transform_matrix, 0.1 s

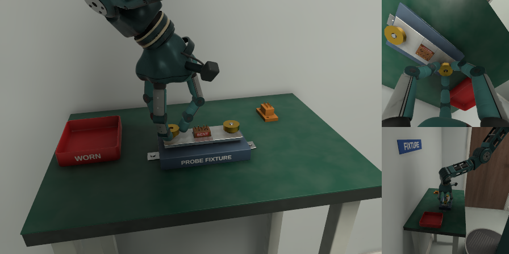R 334 351 61, 0 0 -100, -63 78 0, 25, tips 0 -21 154, 19 11 154, -17 10 153. Base. Camera -102 129 326, 81 34 -48, 37 -93 -4
matrix: -0.780 -0.626 -0.001 0.334 -0.626 0.780 0.004 0.351 -0.002 0.004 -1.000 0.061; gripper: 0.025; thumb: 0.000 -0.021 0.154; index: 0.019 0.011 0.154; middle: -0.017 0.010 0.153
base: 0.000 0.000 0.000

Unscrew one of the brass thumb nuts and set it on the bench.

matrix: -0.457 -0.889 -0.002 0.332 -0.889 0.457 0.003 0.351 -0.002 0.004 -1.000 0.060; gripper: 0.008; thumb: 0.000 -0.003 0.143; index: -0.005 -0.003 0.137; middle: 0.005 -0.003 0.137
